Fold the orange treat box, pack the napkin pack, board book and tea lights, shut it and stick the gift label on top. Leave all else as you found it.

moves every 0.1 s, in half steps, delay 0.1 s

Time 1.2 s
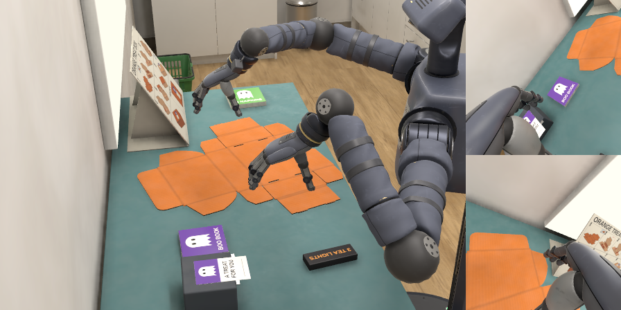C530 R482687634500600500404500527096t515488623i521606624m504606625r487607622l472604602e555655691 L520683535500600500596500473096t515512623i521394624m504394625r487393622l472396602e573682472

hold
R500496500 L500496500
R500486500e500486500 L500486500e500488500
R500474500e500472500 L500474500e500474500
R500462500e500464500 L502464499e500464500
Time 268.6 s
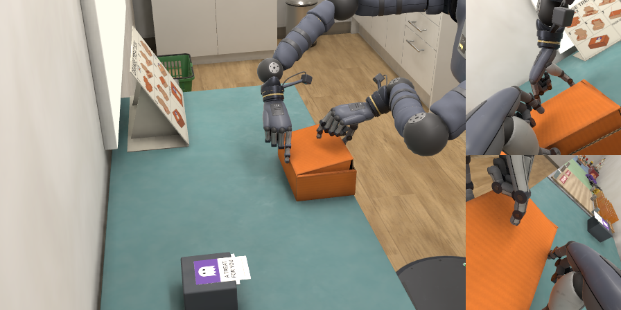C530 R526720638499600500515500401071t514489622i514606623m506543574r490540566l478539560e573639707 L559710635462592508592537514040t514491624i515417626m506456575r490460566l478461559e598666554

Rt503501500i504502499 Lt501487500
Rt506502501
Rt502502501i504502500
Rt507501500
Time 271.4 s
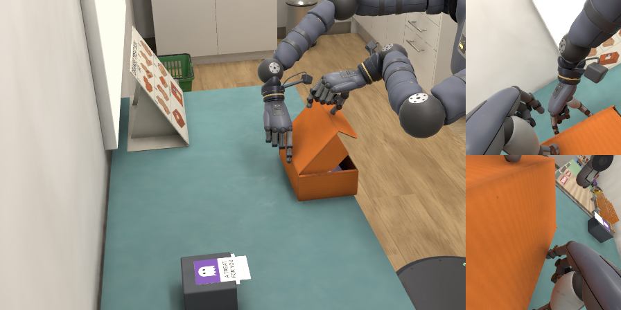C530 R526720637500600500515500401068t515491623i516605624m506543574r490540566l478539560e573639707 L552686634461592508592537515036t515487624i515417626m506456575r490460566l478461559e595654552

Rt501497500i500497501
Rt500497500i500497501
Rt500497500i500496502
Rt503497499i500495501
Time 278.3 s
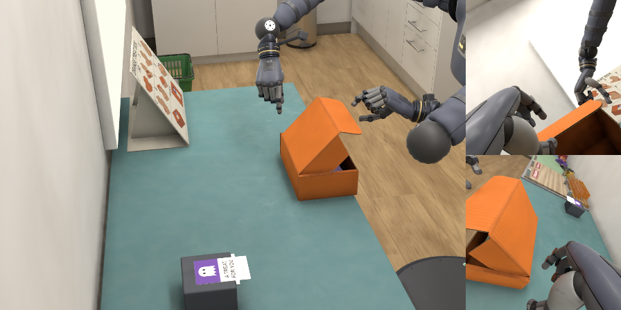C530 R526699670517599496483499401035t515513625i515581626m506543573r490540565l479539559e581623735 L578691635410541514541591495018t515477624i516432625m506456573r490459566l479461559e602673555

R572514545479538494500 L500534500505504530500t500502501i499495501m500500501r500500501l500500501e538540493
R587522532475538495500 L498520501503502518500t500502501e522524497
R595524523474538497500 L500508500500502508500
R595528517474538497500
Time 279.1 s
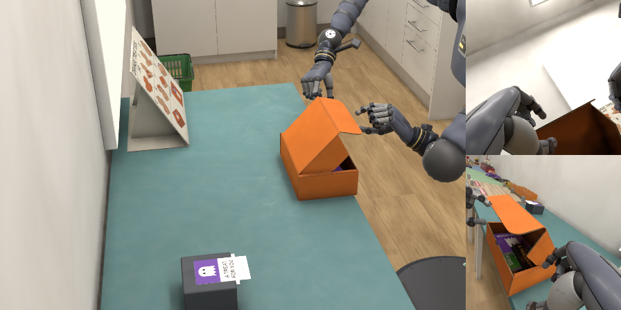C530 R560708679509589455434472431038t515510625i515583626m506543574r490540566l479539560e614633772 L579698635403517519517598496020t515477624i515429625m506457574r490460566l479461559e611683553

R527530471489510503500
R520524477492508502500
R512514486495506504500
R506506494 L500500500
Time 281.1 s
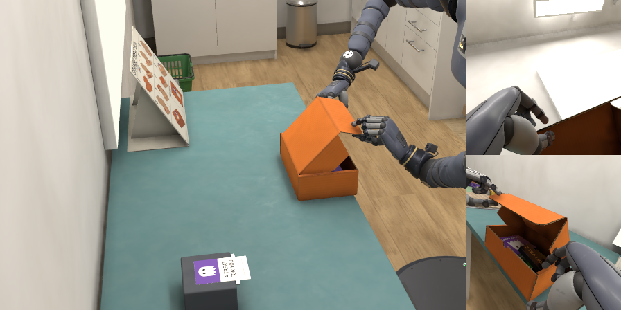C530 R567718671500584445427463443038t515510625i515583626m506543574r490540566l479539560e620652773 L573695616411514544513599494004t515467624i516440625m506457574r490460566l478461560e623668527

R500514500 Lt500497500i501505500
R500510500 L500500500500502500500t500497500i501505500
R500510500i499499500 Lt500496500i501505500
R500508500502500499500i499498500 L498498501t499500500i500502500
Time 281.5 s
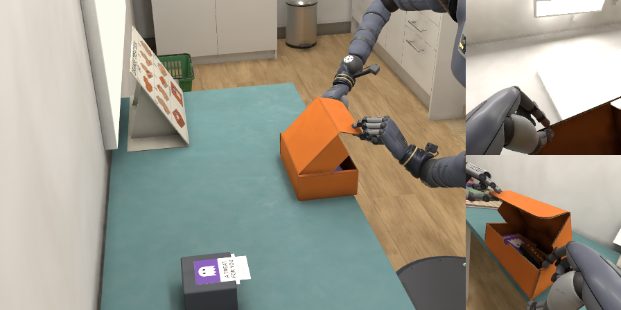C530 R567720671499583445427462443039t515510625i516584625m506543574r490540566l479539560e621655772 L573694616412514545513599494000t515463624i516445626m506457574r490460566l478461560e623668527

Ri499497500 L491488499499500496500t500496499i500506498m500500499r500500499l500500499
L480476498498500492500t501492497i501509496m500500497r500500497l501500497
Ri499496500 L474468497495500489500t502487495i502508496
L470466497494500487500i501506497m500500497r500500497l501499497e497460484
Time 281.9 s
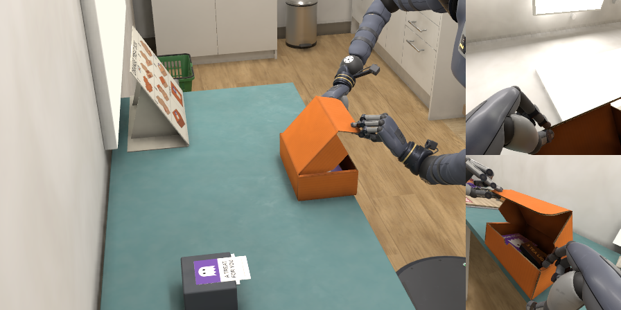C530 R567721671499583445427462443039t515510625i516585625m506543574r490540566l479539560e621655772 L571692616412517545515599493000t515464625i517449625m506457573r490460565l478461559e623665525

Ri499495500 L467464495495500489500t501488496i501506497m500500497r500500497
R500508500i499495500 L467466495495500489500i501506497m500500497l501500498
Ri499495500 L470472497495500489500i501505497m500500497r500500497l500500498
L470476497495500489500
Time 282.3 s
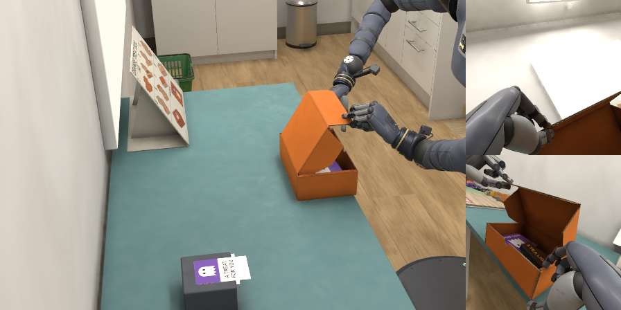C530 R567721671499583445427461443039t515510625i515585625m506543574r490540566l479539560e621655772 L565685615414526544524596489000t516464624i517450625m506457569r490460561l479460555e623657522

Ri499494500 L474480497495500491500i501505497m500500497r500499497l500500498
L480484498496500493500
Ri499494500 L487492498i501505497m500500497r500499498l500499498
hold
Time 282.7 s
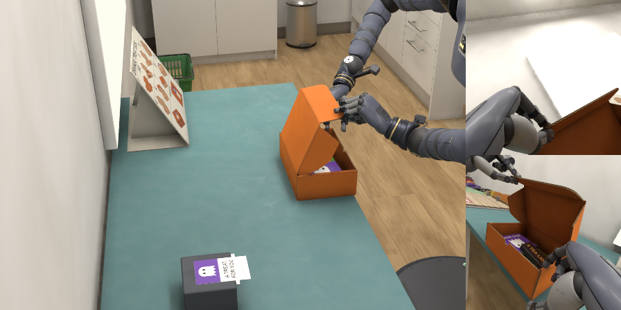C530 R567720670499583445427461443039t515510625i515584625m506543574r490540566l479539560e621655772 L560680614416534543530594485000t516464624i517450625m506457565r490459558l478460553e624652520

Ri499493500
Lt500488496i501505497m500499499r500499499l500499499
hold
Ri500492500
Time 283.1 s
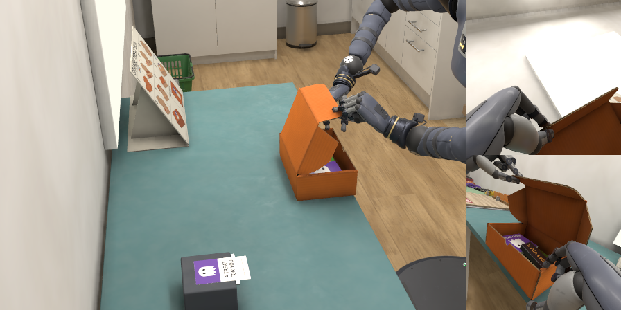C530 R567720670499583445427461443039t515510625i515584625m506543574r490540566l479539560e621655772 L559680614416534543531594485000t516464624i517450625m506456563r490458557l478459552e624652520

L498502501
L496502499
Ri500492500
hold
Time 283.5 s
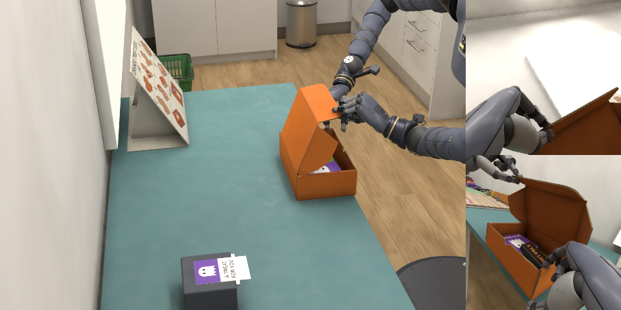C530 R567720670499583445427461443038t515510625i515584625m506543574r490540566l479539560e621655772 L559680614416534543531594485000t516464624i517450625m506456563r490458556l478458551e624652520

hold
R500498500
R500484500t500503500
R509468501t500511500i500499500
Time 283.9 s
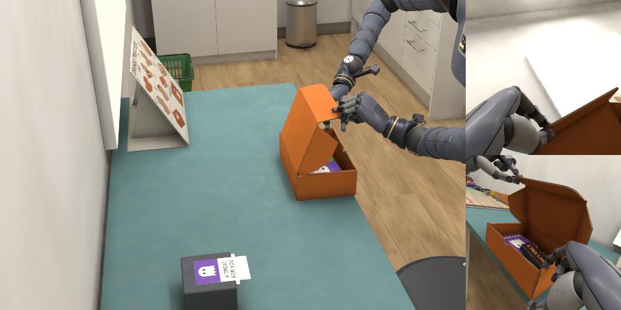C530 R567720670499584445427462443038t515510625i515582625m506543574r490540566l479539560e621655772 L559680614416534543531594485000t516464624i517450625m506456563r490458556l478458551e624652520

R517456501502500499500i500504500
R516466491510494505500t499510500
R509484481518486511500t499510500
R504492478523484514500t500501499i500494500m500500499l500500499
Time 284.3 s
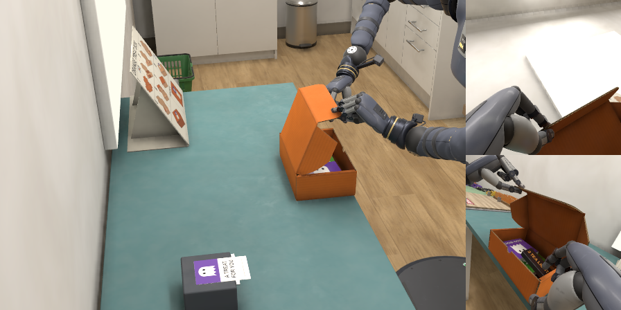C530 R570713670499585448429463441027t515521625i515582625m506543574r490540566l479539560e619645773 L559680614416534543531594485000t516464624i517450625m506456563r490458556l478458551e624652520

R504492474528482517500t500503500m500501500e443448469
R507490467536476522500t500503500i500488500m500501500e427430451 Le498498501
R511490461542470527500t500503500i500488500m500500501
R508490458544470528500i500497500e416416417
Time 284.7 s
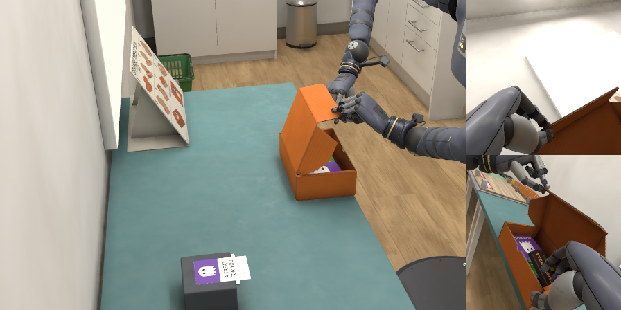C530 R571711665493594467443469424018t515526625i515575626m506544574r490540566l478539559e605633766 L559680614416534543531594485000t516464624i517450625m506456563r490458556l478458551e624652520

R506492450540468530500t501508499i501495499m500500499r500500499e427442411
R505498440533462532500t500499500i500498500m500500499r500499500e437474417
R504504430526458532500t500502499i500494499r500500499e445498421
R503508426524456530500t500498500i499500500m500500501r500500501e449504415
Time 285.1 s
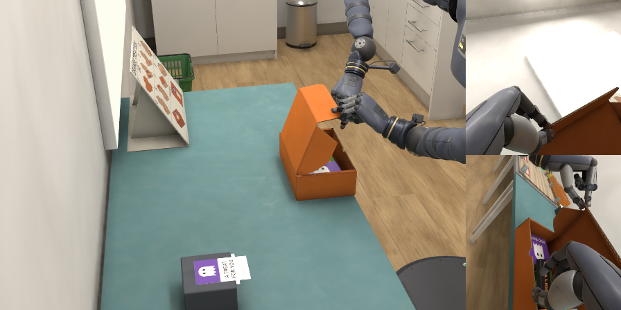C530 R571710655476597492471485405009t515531624i516567625m506544574r490540566l478539559e588620747 L559680614416534543531594485000t516464624i517450625m506456563r490458556l478458551e623652520

R495510422521458529500t500501500i500499500
R482516420517462520500t501505499i501496499m500500499r500500499l501500499
R472524427509470510500t501510498i502490498m500500497r500500497l501500497
R467538445504482499500t500499500i500501500m500500501r499500500l500500501
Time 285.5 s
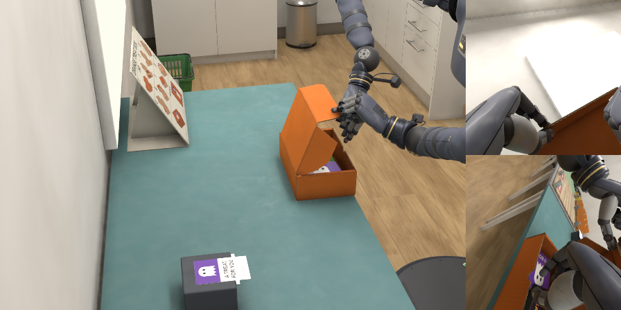C530 R569712638458591497504498400008t515531624i516564625m506544574r490540566l479539559e578619726 L559680614416534543531594485000t516464624i517450625m506456563r490458556l478458551e623652520

R469544466501492496500t499494501i499504501m500500502r500500501
R478536482499496496500l500500502
R488524493
R496510499499500498500
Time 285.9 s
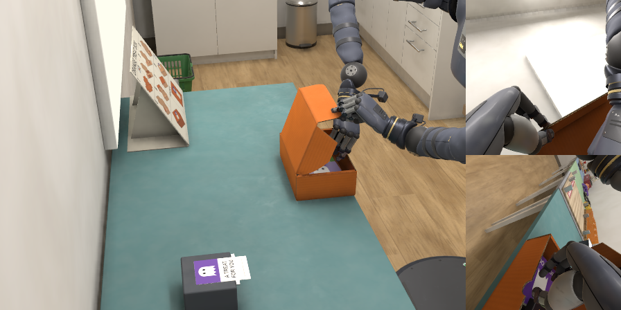C530 R563721629460592495513500401009t515530624i516564625m506544575r490540566l478539560e574622714 L559680614416534543531594485000t516464624i517450625m506456563r490458556l478458551e623652520

hold
hold
hold
R494516495500502500500
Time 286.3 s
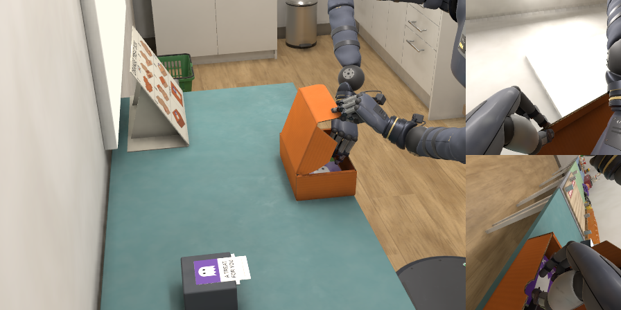C530 R562722629461592495513500401010t515529624i516564625m506544575r490540566l479539560e574623714 L559680614416534543531594485000t516464624i517450625m506456563r490458556l478458551e623652520

R491530492
R492530494
R496522499
R495514512500502500500
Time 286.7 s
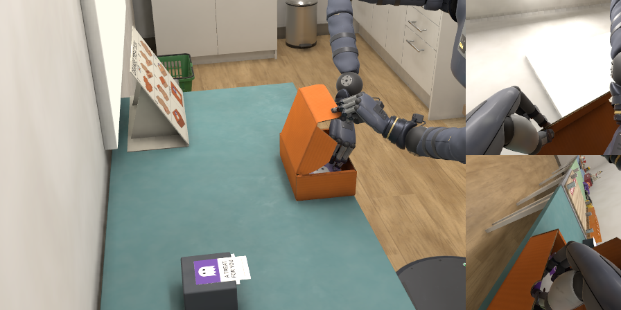C530 R561727627461592495513500401010t514529624i515564625m506544575r490540566l479539560e574628713 L559680614416534543531594485000t516464624i517450625m506456563r490458556l478458551e623652520

R493514525t501505499i500497499m500500499l500500499
R492514534502504499500t502508498i502491498m500500497r500500497l501500497
R489514539t502509498i502488497 Lt500487495i501505497m500499500r500499499
R489514539502504499500m500500497r500500497l501501497
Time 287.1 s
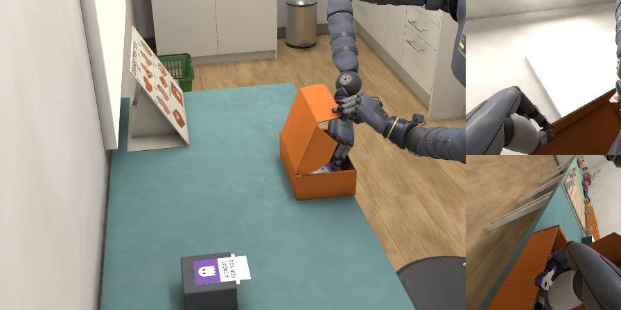C530 R560727631460592495511499401004t515535622i515564625m507544573r490540564l479539558e574629717 L559680614416534543530594485000t516463624i517450625m506456563r490458556l478458551e623652520

R491512538m500500497r500500497l501501497
R493512531504504499500t499490503i499505502m500500502r500500502l500500502
R493512525m500499503r500500502l500500502
R495512516i499506502l500500502
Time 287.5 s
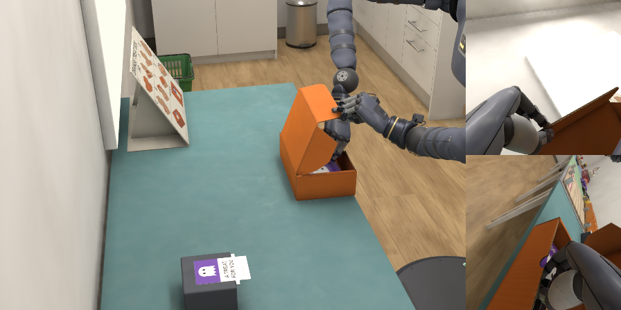C530 R559727637461592495509499400004t516534623i515562624m507544572r490540563l479539557e576629722 L559680614416534543530594485000t516463624i517450625m506455563r490457556l478458551e623652520

Ri500504501m500500502r500500502l500500502
hold
Ri500502501
R495512506l500500501 Lt500491497i501504498
R499500504 Lt500497499i500501500
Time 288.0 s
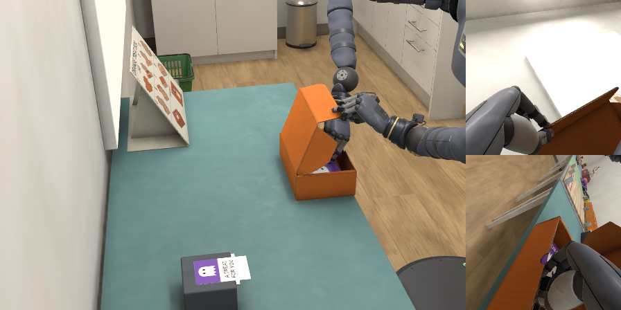C530 R559727638461592495509499400011t515529625i515566625m507543574r490540566l479539559e576629723 L559680614416534543530594485000t516463624i517450625m506455563r490457556l478458551e623652520

R503486503502502501500i500501501e500482494 Lt500501500i500499500
R501472502495508510500e507498523 Lt500502500i500498501
R494464506488518516500t500496500i500501500 Lt500503500i500497501
R488476508485530507500t500488500i500510499 Lt500503500i499495501
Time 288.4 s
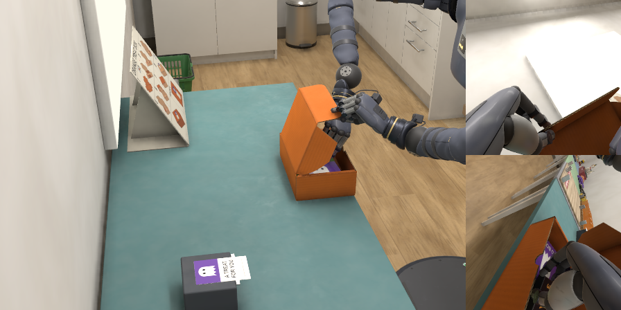C530 R558723639456590495504497400012t515529625i515567626m507543574r490540566l479539560e577628725 L558680614416534543531594485000t516466624i517449625m506455563r490457556l478458551e623652520

R483490507484540495500t500481500i500517499 Lt499512500i497480501m500501505r500502504l501502502
R482496503482546489500 Lt499512500i498482500m500502507r500501503l500501503
R482498503481548487500 L505500494t499507500i499486499m500503505r500502506l501502506
R483496505481546487500e510540512 L528494477500498494500t500499500i500496499m500501504r500501504l500500504
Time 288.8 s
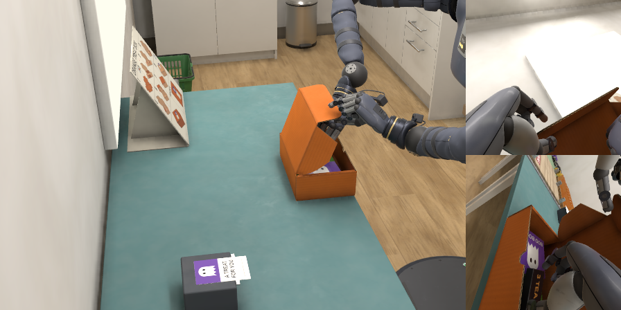C530 R555720640459591497473485405038t515511625i515583625m507543575r490540566l479539560e580637733 L559680614416534543531594485018t515477624i515432626m506456569r490459559l478460553e623651520

R485496505481546487500e507532508 L549490456500496485500i500500499m500501503l500500502
R489496503481546487500 L540498433502492472500t500498500m500500502r500500502l500500502
R490500503481546487500 L519510419504488457500m500500502r500500502
R491502505481544485500 L505512421508488452500i500501500r500500502e586448466
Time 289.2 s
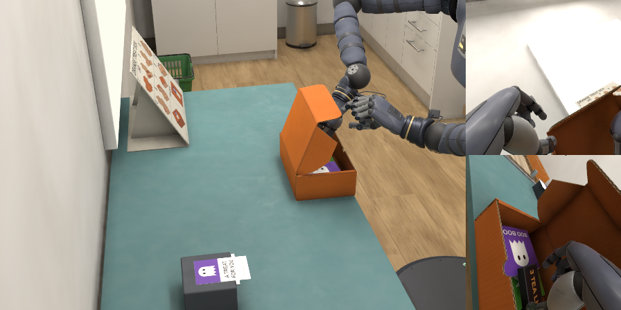C530 R552719641468595497440477423040t515509625i515584625m507543575r490540566l479539560e582645736 L566680603421547539546588487016t515475624i515430625m506458572r490460563l478460558e635647513

R492502507479544486500 L498512432515488454500m500499502r500500502l501500501
R492502509479544486500e508530498 L491512442525488459500r500500502
R494504506479544486500e505526496 L487510450535488462500
R495502504481540485500 L483510451537488464500l500500501
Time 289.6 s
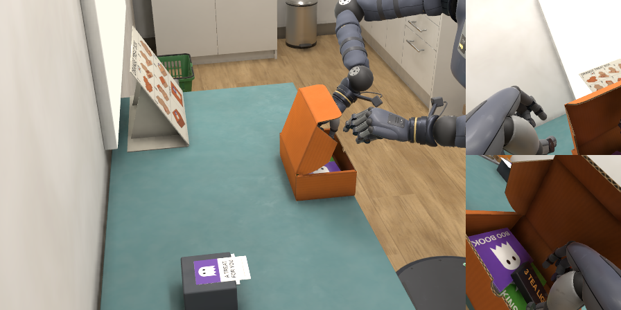C530 R550720642477597491416476452040t515509625i515584625m507543575r490540566l479539560e584653736 L566684588437565542573568504016t515475624i515431625m506457574r490460566l479460559e652638507

R497504503486534488500 L482512453535488464500
R497502503489524493500 L483508459532490469500
R499502502493514496500 L486508467527492473500
R499500502497506497500 L491506476519494482500
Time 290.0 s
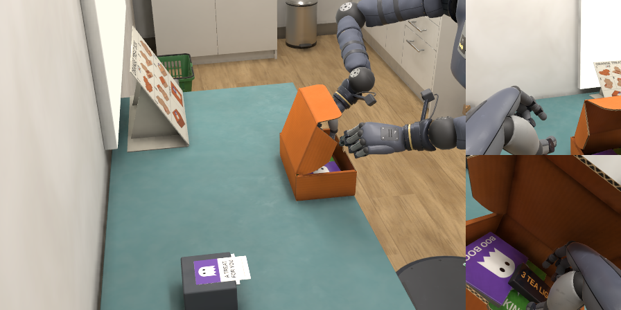C530 R550721643482597485406479475040t515509625i515584625m507543575r490540566l479539560e585658735 L563686579450567555586543526016t515475624i515431625m506457574r490460566l479460560e659636506

L493504485511496488500
L498502492505498494500
hold
hold
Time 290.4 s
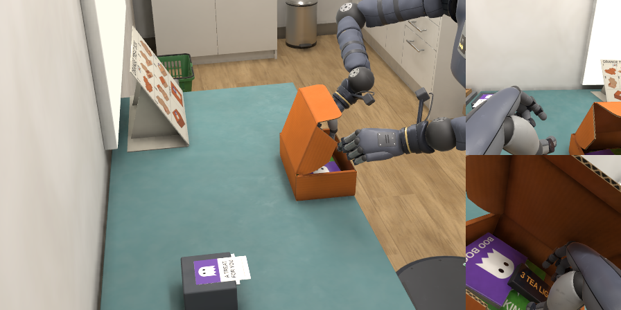C530 R550721643483597484405480476040t515509625i515584625m507543575r490540566l479539560e585658735 L562687576454566559589534531016t515475624i515431625m506457574r490460566l479460560e661635506

hold
hold
hold
L502500501
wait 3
R492520507506502492500t500503500i500497500
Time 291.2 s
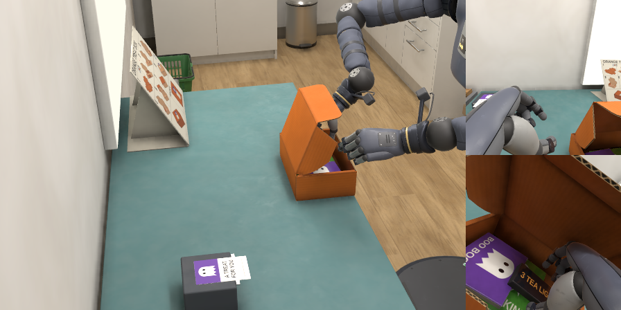C530 R550721643483597485405480476040t515509625i515584625m507543575r490540566l479539560e585658735 L562687577454566559589534531016t515475624i515431625m506457574r490460566l479460560e661635506

R483538513512506486500t501507500i501493500m500500498r500501499l500500498
R485536511509504489500t500501500i500498500m499500500r500500501l501500500e493498485
R491528505504500493500t500500499i500501500
R496514501t500498500m500500501l500500501
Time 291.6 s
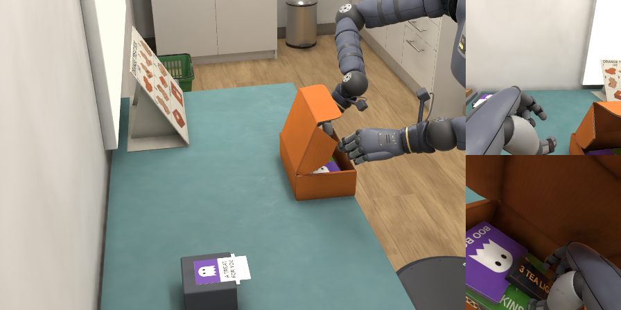C530 R548727645490599490403488478033t515513625i515579625m506543574r490540565l479539559e584658733 L562687577454566559589534531016t515475624i515431625m506457574r490460566l479460560e661635506

R501504502
hold
Rt500509500i500491500
Rt500512500i500488500
